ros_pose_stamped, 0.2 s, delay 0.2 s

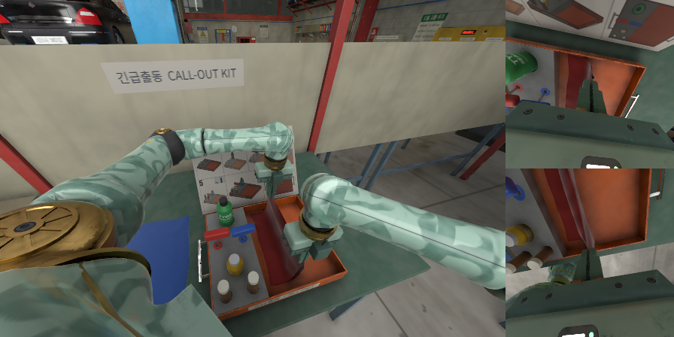R 369 88 133, -4 1 -100, 81 -58 -4, 3. L 496 272 134, -3 1 -100, 80 -60 -3, 3. Base. Head 40 38. Camera 143 56 559, 60 51 -62, 64 -77 0
right_pose: {position: {x: 0.3693, y: 0.0879, z: 0.1335}, orientation: {x: -0.889, y: -0.458, z: 0.013, w: 0.014}}
right_gripper: {position: 0.0026}
left_pose: {position: {x: 0.4962, y: 0.2716, z: 0.1335}, orientation: {x: -0.895, y: -0.446, z: 0.011, w: 0.013}}
left_gripper: {position: 0.0026}
base: {forward: 0.0000, left: 0.0000, turn_left: 0.000}
head: {pan: 0.698, tilt: 0.663}

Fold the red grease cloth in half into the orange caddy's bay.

right_pose: {position: {x: 0.4107, y: 0.0605, z: 0.0849}, orientation: {x: -0.889, y: -0.454, z: 0.030, w: 0.045}}
right_gripper: {position: 0.0042}
left_pose: {position: {x: 0.5375, y: 0.2432, z: 0.0846}, orientation: {x: -0.894, y: -0.446, z: 0.023, w: 0.045}}
left_gripper: {position: 0.0042}
base: {forward: 0.0001, left: 0.0000, turn_left: 0.000}
